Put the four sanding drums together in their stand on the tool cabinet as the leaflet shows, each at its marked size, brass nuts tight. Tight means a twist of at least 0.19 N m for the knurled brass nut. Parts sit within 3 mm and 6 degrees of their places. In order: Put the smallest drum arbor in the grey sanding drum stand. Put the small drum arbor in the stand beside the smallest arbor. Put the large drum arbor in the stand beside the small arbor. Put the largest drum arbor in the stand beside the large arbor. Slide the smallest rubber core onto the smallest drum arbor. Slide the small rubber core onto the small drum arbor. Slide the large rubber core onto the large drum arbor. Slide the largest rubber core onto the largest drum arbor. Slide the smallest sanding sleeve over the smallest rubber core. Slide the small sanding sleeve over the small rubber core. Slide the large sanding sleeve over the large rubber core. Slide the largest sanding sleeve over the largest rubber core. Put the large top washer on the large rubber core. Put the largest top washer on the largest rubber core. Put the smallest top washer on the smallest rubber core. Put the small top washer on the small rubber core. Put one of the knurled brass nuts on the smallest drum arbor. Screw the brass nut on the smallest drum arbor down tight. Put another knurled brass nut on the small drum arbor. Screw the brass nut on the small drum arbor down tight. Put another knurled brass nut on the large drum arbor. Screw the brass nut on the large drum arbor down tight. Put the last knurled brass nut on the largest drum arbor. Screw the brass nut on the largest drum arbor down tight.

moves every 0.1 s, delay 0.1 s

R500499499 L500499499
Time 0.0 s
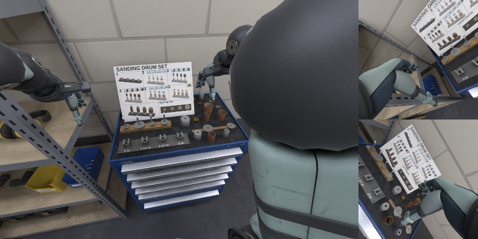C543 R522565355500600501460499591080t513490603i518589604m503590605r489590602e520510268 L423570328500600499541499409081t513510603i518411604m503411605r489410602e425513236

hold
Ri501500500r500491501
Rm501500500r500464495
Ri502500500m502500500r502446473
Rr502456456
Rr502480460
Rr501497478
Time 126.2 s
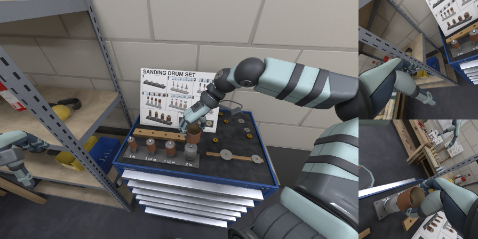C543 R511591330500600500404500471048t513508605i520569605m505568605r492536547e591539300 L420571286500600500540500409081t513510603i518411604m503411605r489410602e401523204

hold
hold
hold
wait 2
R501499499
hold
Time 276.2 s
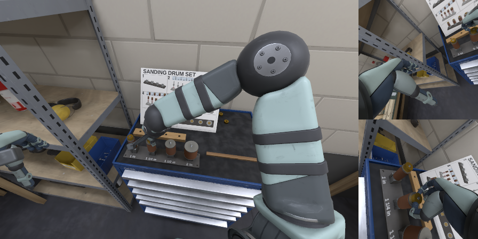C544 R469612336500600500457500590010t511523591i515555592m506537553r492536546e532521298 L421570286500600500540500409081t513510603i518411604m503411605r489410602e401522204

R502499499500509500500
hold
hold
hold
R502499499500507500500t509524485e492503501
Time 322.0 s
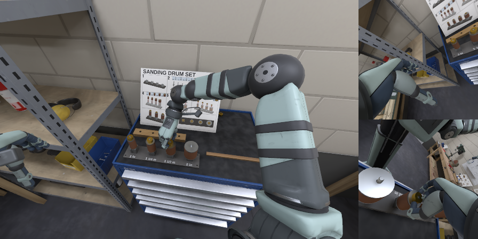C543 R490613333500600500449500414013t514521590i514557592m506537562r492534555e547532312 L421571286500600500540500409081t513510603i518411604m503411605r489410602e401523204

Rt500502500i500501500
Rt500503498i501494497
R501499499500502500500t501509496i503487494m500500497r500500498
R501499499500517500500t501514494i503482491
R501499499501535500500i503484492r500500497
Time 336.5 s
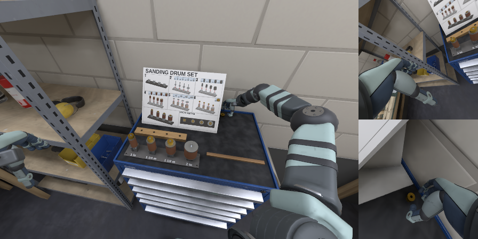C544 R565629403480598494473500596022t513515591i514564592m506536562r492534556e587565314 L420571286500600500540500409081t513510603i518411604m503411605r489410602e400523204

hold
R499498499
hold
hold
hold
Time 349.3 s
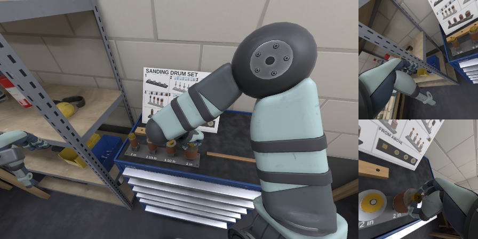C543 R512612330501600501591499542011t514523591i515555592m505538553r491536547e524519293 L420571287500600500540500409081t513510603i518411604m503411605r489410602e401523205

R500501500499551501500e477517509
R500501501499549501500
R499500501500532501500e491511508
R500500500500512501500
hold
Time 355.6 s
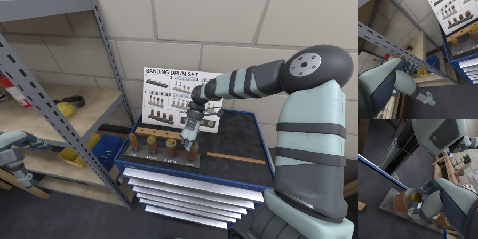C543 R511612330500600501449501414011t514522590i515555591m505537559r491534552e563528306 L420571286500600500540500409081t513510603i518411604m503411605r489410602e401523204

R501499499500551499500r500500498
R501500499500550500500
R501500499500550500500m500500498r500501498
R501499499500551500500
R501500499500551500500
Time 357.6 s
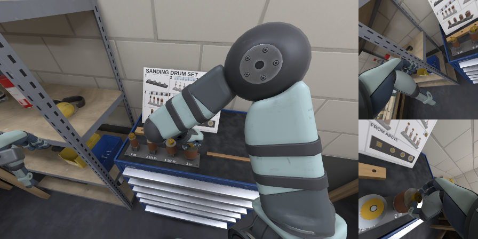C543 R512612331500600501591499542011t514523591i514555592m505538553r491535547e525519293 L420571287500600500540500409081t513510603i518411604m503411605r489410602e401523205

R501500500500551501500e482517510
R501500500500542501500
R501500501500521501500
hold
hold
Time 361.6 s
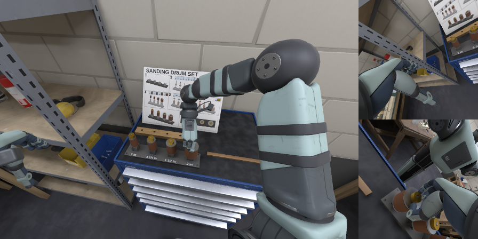C543 R511612330500600500498500400018t514518591i514561592m505536562r492534555e544525305 L421571286500600500541500409081t513510603i518411604m503411605r489410602e402522204

hold
Rt500503500i500497500
R501499499t501505500i501495500
Ri501495500
Ri501495500
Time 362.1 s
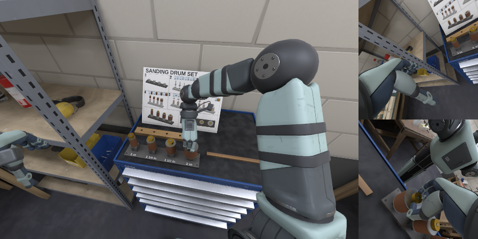C543 R511612330500600500498500400015t514520591i514559592m505536562r492534555e543525305 L420570286500600500540500409081t513510603i518411604m503411605r489410602e401522204

Rt500502500i500499500
R501500500t499499499i500498499
R501500500t500503498i501494497m500500498r500500498
Rt501507496i502490495m500500497
R501500499500510500500t501509497r500500497
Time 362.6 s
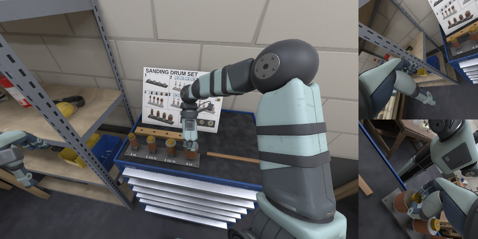C543 R511612330500600500498500400011t514522590i515555591m505536561r492534554e543525305 L420570286500600500540500409081t513510603i518411604m503411605r489410602e401522204

R501499499500530500500t501510497i501490496m500500497
R502499500501545500500r500500498
R503499500500550500500i501489496m500500497r500500498e564513498
R503500500500551500500t501510496r500500498
R502500500500551500500i502489495m500500497r500500498
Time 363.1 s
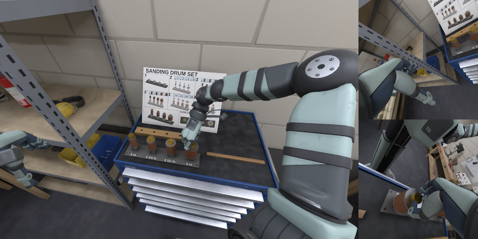C543 R511612330500600500435500424010t514523591i514555592m505536557r492534551e565529306 L420571286500600500540500409081t513510603i518411604m503411605r489410602e401523204

R501500500500551500500
R501500499500550500500m500500498r500501498
R502500499500550499500e531508481
R502500499500551499500
R501500499501551499500m500501499r500501499
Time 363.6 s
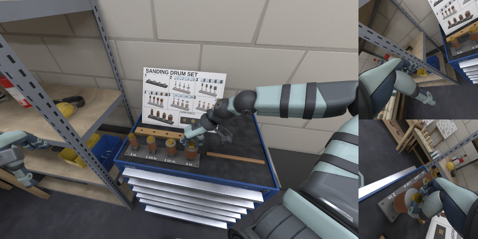C543 R511612331500600500401500510010t515523590i514555592m505536554r492535548e589534297 L420571287500600500540500409081t513510603i518411604m503411605r489410602e401523204

R501500499501551499500
R501500499500549500500e474475497
R501500499500547500500e466480506
R501500499500545499500e455481511
R501500499500544500500
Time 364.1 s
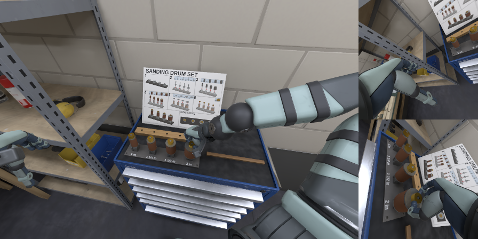C543 R512612331500600500456500590011t515523590i514555592m505537553r491536547e577523295 L420571287500600500540500409081t513510603i518411604m503411605r489410602e401523205

R500499499501544500500e427471497
R500499498500547500500
R500500499500550500500
R501500499500551500500
R501499499501551500500
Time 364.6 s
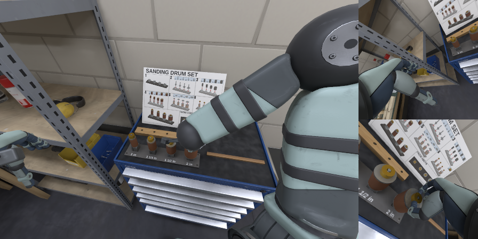C543 R512612331500600500543500590011t515523590i514555592m505537553r491536547e540514291 L420571287500600500541500409081t513510603i518411604m503411605r489410602e401523205

R501500500501551501500
R501500500500551501500
R501500500500551500500
R501500500500551500500e474516508
R501500500500551500500e476515505
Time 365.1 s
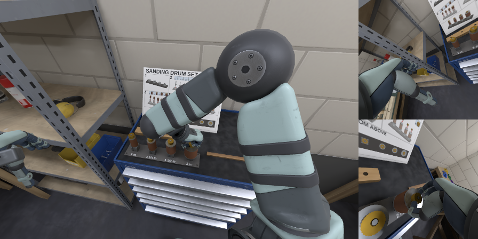C543 R512612330500600501597500525011t514523590i514555592m505537553r491536547e525520294 L420571287500600500540500409081t513510603i518411604m503411605r489410602e401523205

R501500500500549500500
R501500500500533501500
R502500501499513501500
hold
hold
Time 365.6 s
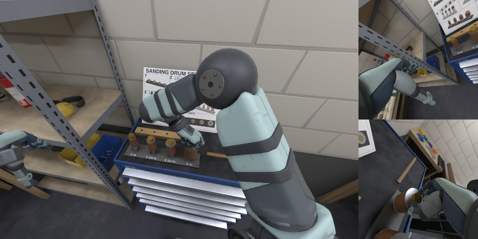C543 R511612330500600500594500466011t514523590i514555592m505537553r491536547e518526297 L420571286500600500540500409081t513510603i518411604m503411605r489410602e401523204

hold
hold
R501500500500499501500t500506498i501493497
R501500500501498501500t500501500i500499500
Rt500499500i500501500
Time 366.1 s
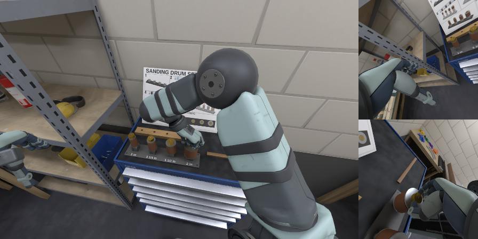C543 R512612331500600500595500467011t514523590i514555592m505537553r491536547e518526298 L420571286500600500540500409081t513510603i518411604m503411605r489410602e401523204

R501500499500496500500
R501500499500478500500t500499500i500501500e497491487
R502500499500459500500t500498500i500501500
R502499498500451500500t499495500i499504500
R502498498500450500500m500499504r500499503
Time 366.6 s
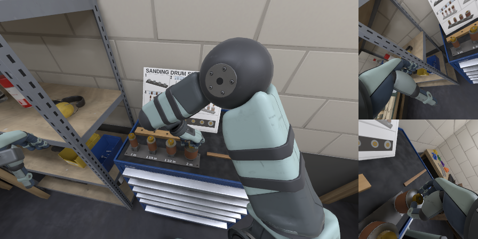C543 R512612331500600500598500519015t514520591i514558592m505537553r491536547e520519290 L421571286500600500540500409081t513510603i518411604m503411605r489410602e401523204

R501499499500450501500m500499506r500498505
R501500500500450501500t500499500i500501499m500499506r500498505
R502500500501450501500m500500505r500499505
R502499500501450501500t500501500
R502499500500450500500m500500502e550494505
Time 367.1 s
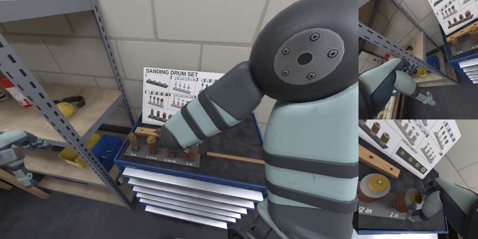C543 R512612330500600500540500592019t513517591i514561591m505536561r492533554e535511283 L420571287500600500540500409081t513510603i518411604m503411605r489410602e401523205

R501500500500450500500
R502500500500452500500m500500501
R502499500500455500500
R502500500500456500500r500500501
R501500500500456500500
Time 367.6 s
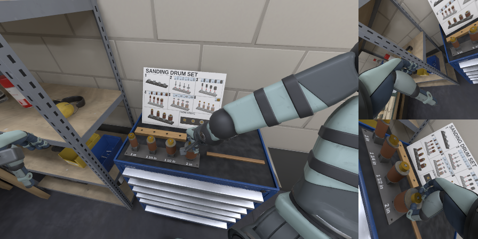C543 R512612330500600500462500592018t513518591i514561591m505536562r492533555e564514288 L420571287500600500540500409081t513510603i518411604m503411605r489410602e401523205

R501500499500455500500
R500499499500452500500
R500499500500449500500e526530511
R500500500501449501500
R499500499500449501500
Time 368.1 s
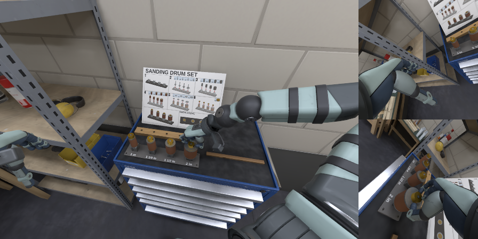C543 R511612331500600500404500527018t513518591i514561591m505536562r492533556e590532293 L420571287500600500540500409081t513510603i518411604m503411605r489410602e400523205

R499499499500450500500
R499499498500450500500
R499499498500449500500
R500500498500449500500
R500500498500450500500
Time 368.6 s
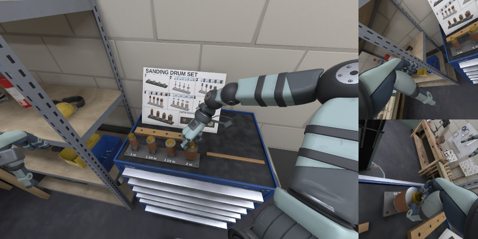C543 R511612331500600501423500436018t513518591i514561591m505536562r492533556e577531303 L420571287500600500540500409081t513510603i518411604m503411605r489410602e401523204

R499500497500450500500
R499499497500449501500
R500499498500459500500
R500499498500480500500
hold
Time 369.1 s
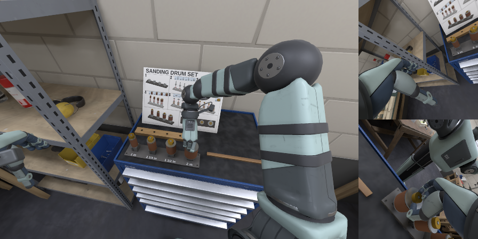C543 R512612330500600501497501400018t513518591i514561591m505536562r492533556e546525305 L421571286500600500541500409081t513510603i518411604m503411605r489410602e401523204

hold
hold
hold
R499500500t500501500i500499500
Rt501505500i501495500
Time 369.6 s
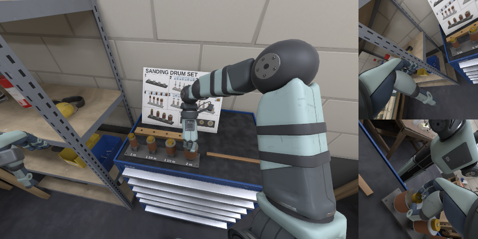C543 R511612330500600500498500400018t513518591i514561591m505536562r492533556e544525305 L420571286500600500540500409081t513510603i518411604m503411605r489410602e401523204

hold
Ri501495500
Ri499501500
Rt500500499i500497499
Rt500506497i501491496m500500498r500500498
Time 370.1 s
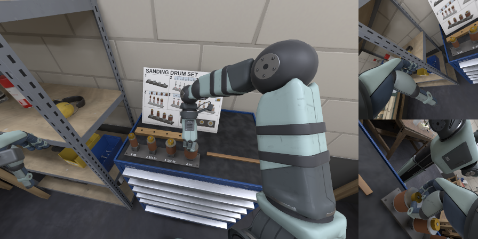C543 R511612331500600501498501400012t514522591i514558592m505536562r492533556e544525305 L420571286500600500540500409081t513510603i518411604m503411605r489410602e401523204

R501500499500503500500t501512495i503485493m500500497
R501500499500521500500t501514494i503485493r500500497
R502499500500541500500m500500497
R503499500500549500500t502509497i501490496r500500498e564514501
R503499500500550500500t502506498i500492497m500500497r500500498
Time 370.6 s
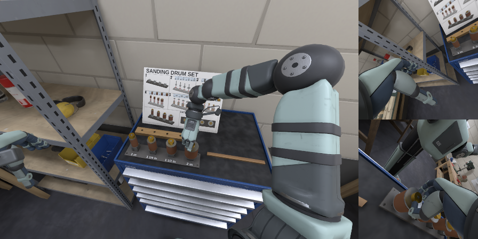C543 R511612331500600501457501410010t513523590i515555591m505536558r492533553e556527307 L420571286500600500540500409081t513510603i518411604m503411605r489410602e401523204

R502499499500550500500t503507498r500500498
R501500499500551500500t503509496i502490496m500500497r500500498
R501500499500551500500t502511495i502489495r500500498
R501500499500550499500t502512495i502487494m500500498r500501498
R501500499500550499500t502514494i503485493m500501498r500501498e523504483
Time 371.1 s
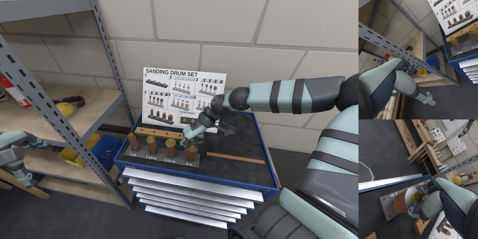C543 R511612331500600500401500484010t514523590i515555591m505536555r492534550e585534300 L420571286500600500540500409081t513510603i518411604m503411605r489410602e401523204

R501499499500551500500t502515493i503484492
R501499499501551500500r500501499
R501500499501550499500r500501499e477474494
R500500499500548499500e468476503
R500500499500546500500e461482511
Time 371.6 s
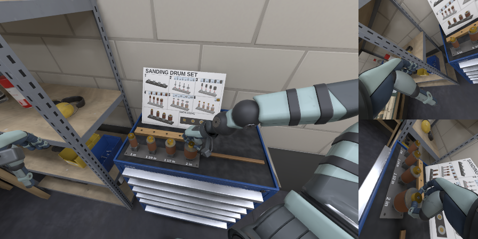C543 R512612331501600500436500577010t514523590i515555591m505537553r492535547e583526294 L420571287500600500540500409081t513510603i518411604m503411605r489410602e401523205

R500499500501544501500e446477509
R500499499501544500500
R500499499500546500500
R500499499500549501500e429486492
R500499499500551501500
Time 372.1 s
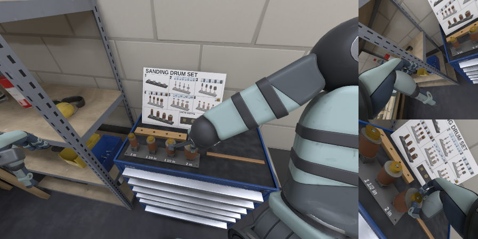C543 R512612331500600500517500599010t513523590i515555592m505537553r492535547e548514292 L420571287500600500541500409081t513510603i518411604m503411605r489410602e401523205

R500499500500551500500
R501500500500551500500
R501500499500552500500
R501500499500552500500
R500500500500551500500e472516506
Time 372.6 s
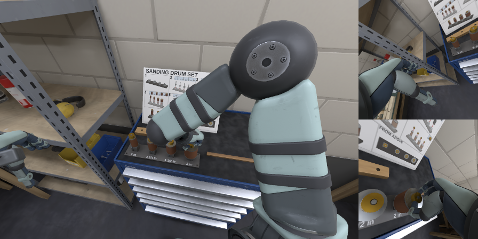C543 R512612331500600500586499550010t513523590i515555592m505537553r492535547e528517292 L420571287500600500540500409081t513510603i518411604m503411605r489410602e401523205

R500500500500541501500
R501500500500521501500
Rt504516493r500501499
hold
R501500500
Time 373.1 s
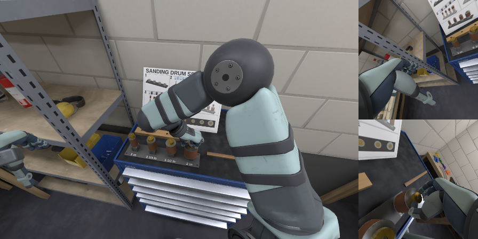C543 R512612330500600501600500505010t513523590i515555592m505537553r491536547e521522295 L420571286500600500540500409081t513510603i518411604m503411605r489410602e401523204

Rt502509497i501491496
R501500500500499500500t500501500i500499500r500499501
Rt500499500i500501500
hold
Rt500499500i500501500
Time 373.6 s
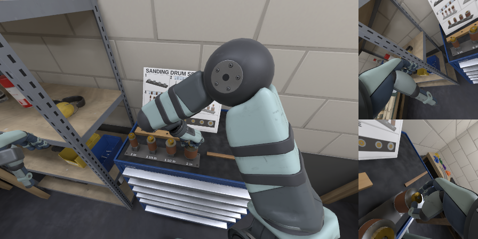C543 R511612331500600501600500506012t513522591i514557592m505537553r492535547e521522295 L420571287500600500540500409081t513510603i518411604m503411605r489410602e401523205

Rt500498500
R501500499500490501500t499495500i500504500
R501500499500469501500t500494500i500506499m500499504r500499503
R502500499500453500500t500496500i499505499m500500505r500499504
R502499498500448500500t501499500m500500506r500498505
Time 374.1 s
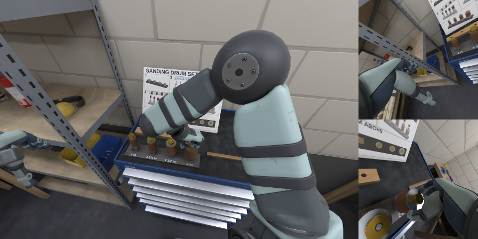C544 R512613331500600500589500546020t513516591i514562591m505537556r492534550e525518290 L421571286500600500540500409081t513510603i518411604m503411605r489410602e401522204

R502499499500449500500i499500500m500500505r500499505
R502500500500449500500m500500504r500500504
R502500501500448501500m500500503
R501500500500448501500
R502500500500450500500
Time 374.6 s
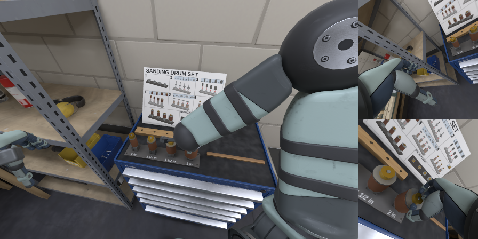C543 R512613331500600500520500598020t514517591i514562591m505537562r492534555e541512287 L420571287500600500540500409081t513510603i518411604m503411605r489410602e401523205

R502500500500454500500
R502499500500456501500
R501500499500456500500e575539511
R501500499501455500500
R501500500501453500500
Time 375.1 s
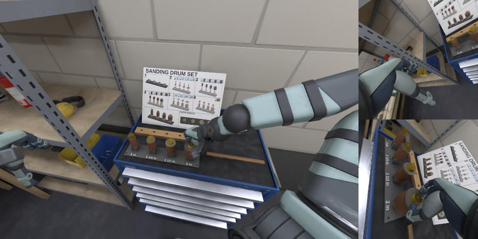C543 R511613331500600500432500573020t514517591i514562591m505537562r492534555e586529294 L420571287500600500540500409081t513510603i518411604m503411605r489410602e400523204

R500500499500450500500
R499499499500448500500
R499499499500448500500
R499500499500448500500
R499500499500448500500
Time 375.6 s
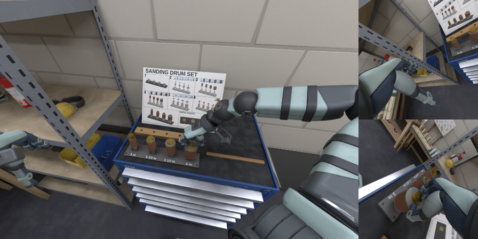C543 R511613331500600500400500495020t514517591i514562591m505537562r492534555e591537297 L420571287500600500540500409081t513510603i518411604m503411605r489410602e400523205

R500499498500448500500
R500499498500449500500
R499500498500464501500
R499500498500485501500
R501499498500497500500
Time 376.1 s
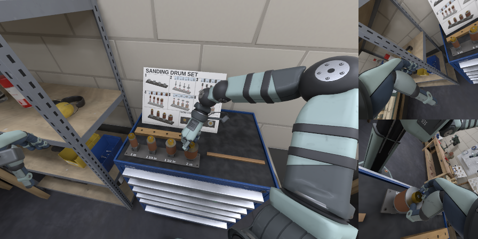C544 R511613331499600501436500423020t514517591i514562591m505537562r492534555e571531306 L420571286500600500540500409081t513510603i518411604m503411605r489410602e401522204

R502499498
hold
hold
Rt500502500i500498500
R499500499t501505500i501495500
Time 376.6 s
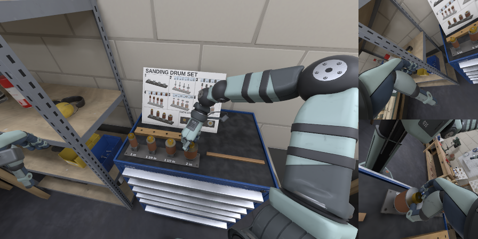C543 R511613331500600500436500423020t514517591i514562591m505537562r492534555e569531306 L420571286500600500540500409081t513510603i518411604m503411605r489410602e401523204

hold
Ri500495501
Rt500502500i500495501
R501499499i500497500
Rt499499500i500499500
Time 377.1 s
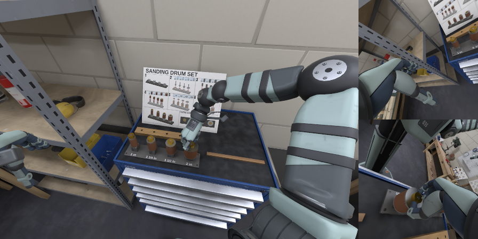C543 R511612331500600501436500423012t514521591i514556592m505537562r492534555e569531307 L420571286500600500540500409081t513510603i518411604m503411605r489410602e401523204

R501500500500504500500t500504498i501494497m500500499r500500499
R501500499500523500500t501511495i502488493m500500497r500500497
R502500499500542500500t501515493i503484491e545515488
R503499499500551500500t502515494i503486493m500500497
R502499499500554500500m500500497r500500498
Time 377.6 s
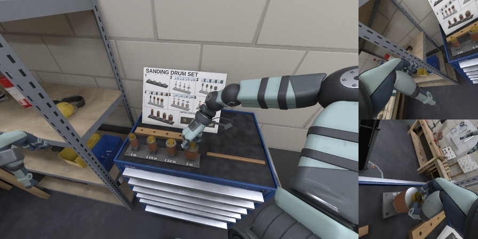C544 R511613330500600500410500457010t512522590i515555591m505537559r492534552e580534304 L420571286500600500540500409081t513510603i518411604m503411605r489410602e401523204

R501499499500554499500t504516493i503484493r500500498
R501499498500550499500m500500497r500500498
R501500498501531500500t506515493i501484492r500500498
R501500499501511500500m500500498r500501498
Rm500500498r500501498
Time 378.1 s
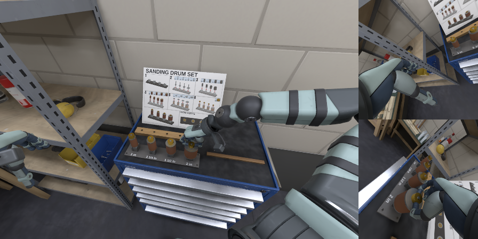C543 R511613331499600501406499533010t511523590i516555592m505537555r492534550e593537296 L420571287500600500540500409081t513510603i518411604m503411605r489410602e401523205

hold
R501500499500504500500t505518491i504481489m500501498r500501498
R501500498500522500500t504520489i504480487e494493498
R501500498500541499500r500501499e482481499
R501500498500546499500i505479487e471478505
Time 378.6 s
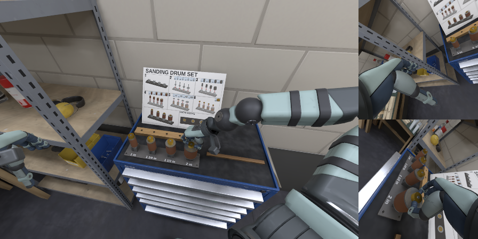C543 R511613331500600500416500554011t514523590i515555592m505538553r492536547e592535294 L420571287500600500540500409081t513510603i518411604m503411605r489410602e400523204

R500500499500545500500t504521489e459475509
R500500499501544500500
R501500499501544500500
R501500500500539500500e434475495
R501500500500523500500
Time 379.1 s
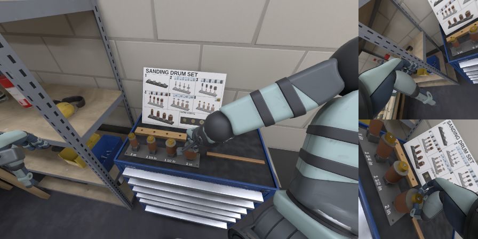C543 R512613331500600501483499599010t508523591i515555592m505538553r492536547e566519295 L420571287500600500540500409081t513510603i518411604m503411605r489410602e401523205

R502500500500508501500t512521488
hold
hold
hold
R502500500500508499500t514522487i504479486
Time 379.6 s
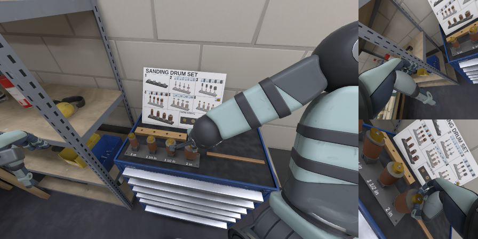C543 R511613331499600500495499600010t506524591i515555592m505538553r492536547e558516294 L420571287500600500540500409081t513510603i518411604m503411605r489410602e401523205

R503500499500513500500t514522486
R503500499500510500500
Rt515523486
hold
hold
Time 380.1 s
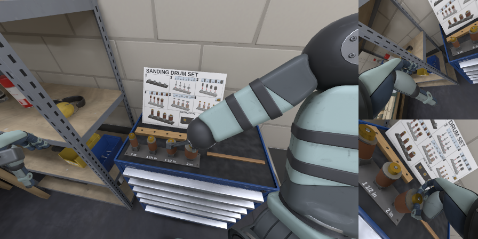C543 R512613330500600500506500600010t508524591i516555592m505538553r492536547e553515293 L420571287500600500540500409081t513510603i518411604m503411605r489410602e401523205

R502500500500501500500t510518490i502482489
R502500500500500500500t504507497i500493497
Rt499500500i500501500
Rt499499500
Ri500501500
